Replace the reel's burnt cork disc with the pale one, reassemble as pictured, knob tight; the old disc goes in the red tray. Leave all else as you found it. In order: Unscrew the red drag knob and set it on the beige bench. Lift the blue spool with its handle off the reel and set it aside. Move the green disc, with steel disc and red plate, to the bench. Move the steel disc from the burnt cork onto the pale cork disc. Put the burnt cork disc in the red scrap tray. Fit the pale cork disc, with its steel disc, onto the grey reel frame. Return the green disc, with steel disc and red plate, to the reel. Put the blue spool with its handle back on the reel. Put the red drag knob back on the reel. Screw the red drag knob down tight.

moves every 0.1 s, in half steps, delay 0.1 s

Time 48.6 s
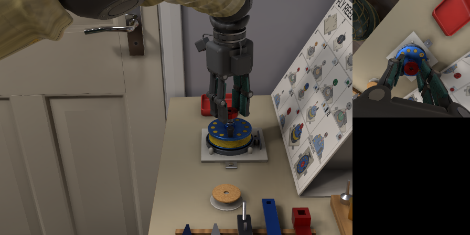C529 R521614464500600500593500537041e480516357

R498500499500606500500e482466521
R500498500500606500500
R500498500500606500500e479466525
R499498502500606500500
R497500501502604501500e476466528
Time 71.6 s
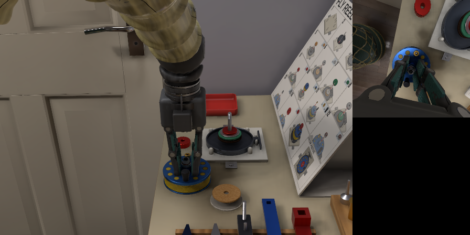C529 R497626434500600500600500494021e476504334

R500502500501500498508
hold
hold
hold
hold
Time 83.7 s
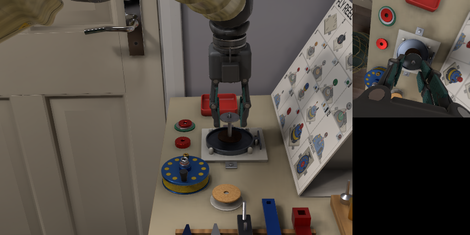C529 R521614460500600500600500493041e479512356

R498456489
R493472470
R492488449
R492496423e496484429
R488498405e494484411
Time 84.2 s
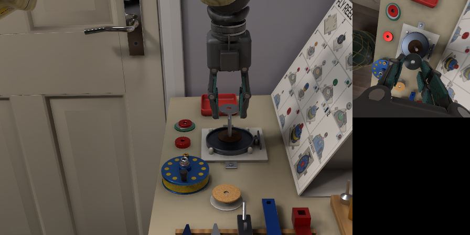C529 R520607451501600500600499493041e477506349

R486500398e489484408
R484500397e485484406
R484500402e485488413
R488502410e484492421
R489516425e489502437
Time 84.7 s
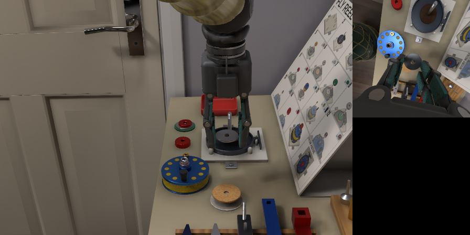C529 R516607424501600501600500493041e473501324

R491530444e496510456
R496538469e502514482
R498536487e505514497
R499520497e505508504
Re502502501
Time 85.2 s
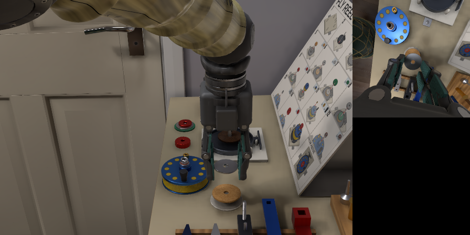C529 R514615413500600500600500493041e472504313

hold
hold
hold
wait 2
R500520500
R501540498
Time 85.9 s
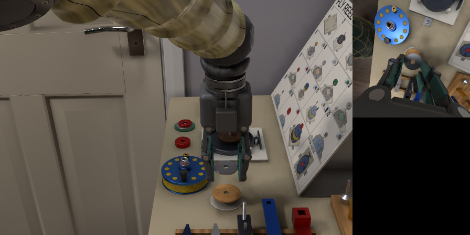C529 R514615413500600500600500493041e473504313

R501552498
R500550500e515526507
R500534500
R500520500
R498508499
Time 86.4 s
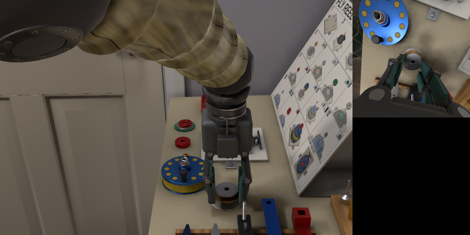C529 R515627413500600500600500493041e476509315

hold
hold
hold
R500500500500500500510
R499500502500500500508
hold
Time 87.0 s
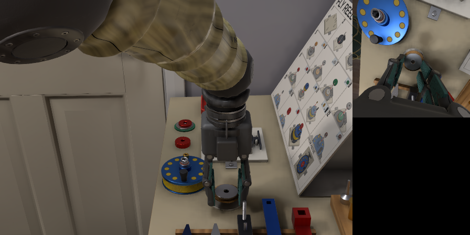C529 R514628413500600500600500493044e476510316

hold
R500498500
hold
R500496500
R500480500
R499458502
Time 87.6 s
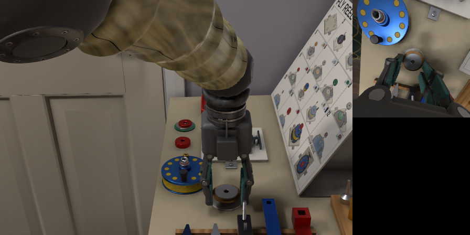C529 R514628413500600500600500493049e476509316

R499436508e487474496
R500426519e487474502
R504438544e495480528
R509460568498500499509e507490555
R512480589e514502577
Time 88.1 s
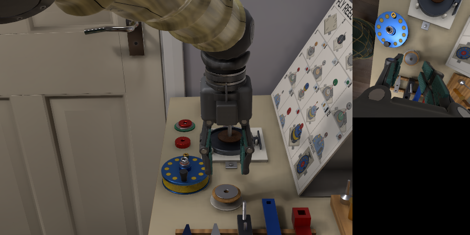C529 R515612418500600501600500493049e473503317

R515494600500500500500
R513500606
R512500608e514518597
R513500606e512524595
R514502597e508524589
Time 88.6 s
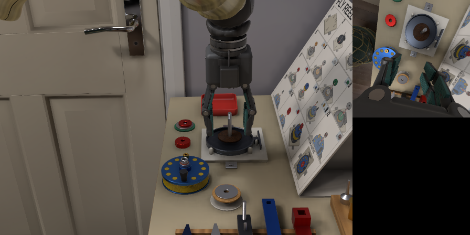C529 R518610444500600500600500493058e477506341

R510508577e505524571
R506514557
R504524531
R502530513
R501520503
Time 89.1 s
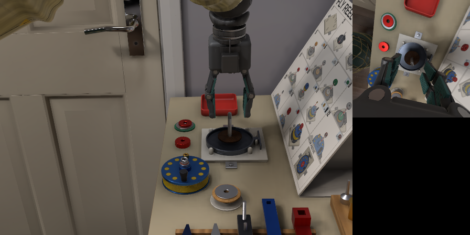C529 R521613463500600500600500493058e478512359

hold
hold
hold
hold
hold
hold
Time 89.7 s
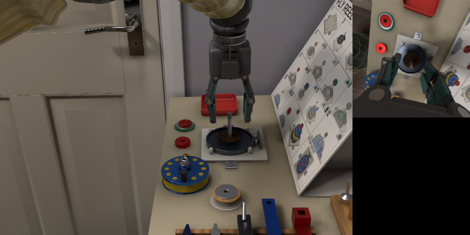C529 R521615463500600500600500493058e479513359

R500516500
R500532500
R499546502
R499548502e511530504
R498540499e509526503
R501526498
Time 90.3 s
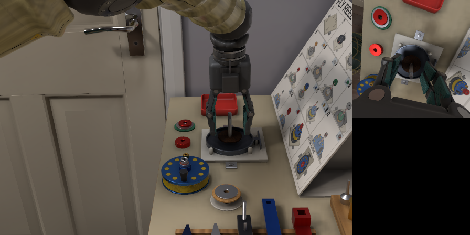C529 R521624464500600500600500493058e480518361

R500510500500500500500
hold
hold
R500500500500500500487
hold
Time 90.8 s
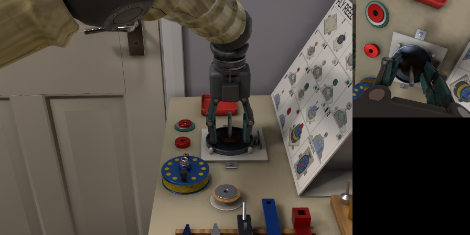C529 R521628463500600500600500493058e481519361

hold
R499500502500500500492
hold
hold
R500482500
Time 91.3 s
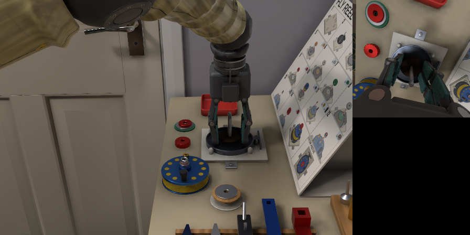C529 R521628463500600500600500493049e481520361

R500464500
R498452499
R498452499
R500452500500500500504e495482490
R499452502
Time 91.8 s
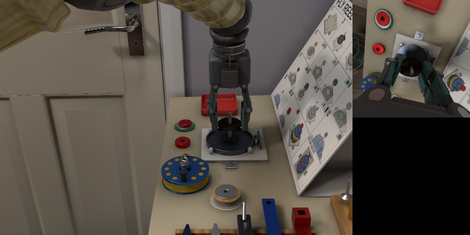C529 R521619463500600500600500493049e479514360

R500452506
R500458513
R497472533
R497488554
R497498579e495524570
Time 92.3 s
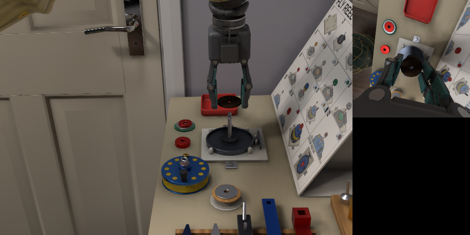C529 R521607467500600500600500493049e477510362

R497498598e492532586
R493500607e486534599
R493502607e481536601
R494508599e479540594
R497518585e480544584
